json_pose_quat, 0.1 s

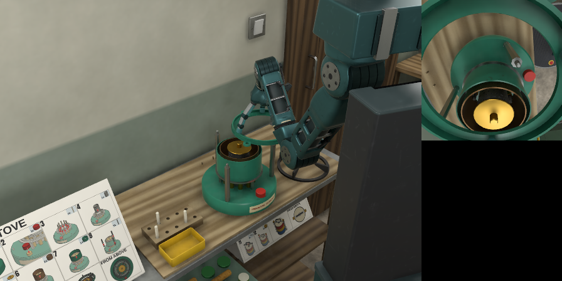R 506 25 262, -1 1 -100, -94 33 1, 148, tips 0 -96 145, 79 46 149, -80 46 148. Base. Camera -668 501 1008, 82 -20 -54, -26 -97 -3
{"arm": {"position": [0.506, 0.025, 0.262], "rotation": [0.001, 0.580, -0.815, -0.005], "gripper": 0.148, "thumb": [0.000, -0.096, 0.145], "index": [0.079, 0.046, 0.149], "middle": [-0.080, 0.046, 0.148]}, "base": [0.000, 0.000, 0.000]}

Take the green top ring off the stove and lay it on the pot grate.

{"arm": {"position": [0.518, -0.028, 0.261], "rotation": [0.003, 0.550, -0.835, -0.001], "thumb": [0.000, -0.116, 0.131], "index": [0.097, 0.056, 0.136], "middle": [-0.097, 0.056, 0.136]}}
